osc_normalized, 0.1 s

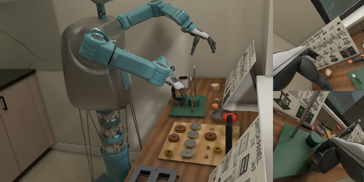R 394 29 43, 1 -2 -100, 67 -74 2, 37, tips 15 20 124, 24 71 126, 6 72 125. L 543 165 263, 0 0 -100, -100 -8 0, 96, tips 15 12 123, 24 -105 124, 6 -106 125. Base. Camera 380 -1303 680, -14 91 -39, 99 10 -12

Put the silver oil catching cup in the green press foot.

[0.000, 0.000, 0.000, 0.000, 0.000, 0.000, 0.55, 0.001, -0.041, 0.007, 0.003, 0.019, 0.004, 0.000, 0.015, 0.006, 0.000, 0.000, 0.000, 0.000, 0.000, 0.000, -1.00, 0.000, 0.000, 0.000, 0.000, 0.000, 0.000, 0.000, 0.000, 0.000, 0.000, 0.000, 0.000]
